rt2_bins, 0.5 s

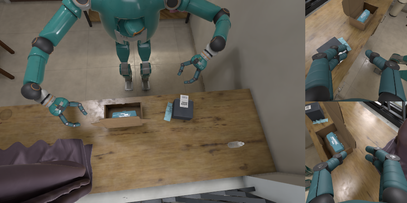R 656 -280 564, 40 64 -66, 85 -53 0, 45, tips 0 -32 146, 12 30 147, -12 30 147. L 469 279 584, 38 -63 -68, -86 -51 -1, 45, tips 0 31 145, 12 -31 147, -12 -30 146. Base. Camera 866 31 1354, -32 7 -94, 9 99 5

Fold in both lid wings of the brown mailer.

0 128 128 128 128 128 128 164 128 128 128 128 128 128 128 128 128 144 113 125 128 128 128 164 128 128 128 128 128 128 128 128 128 128 128 128
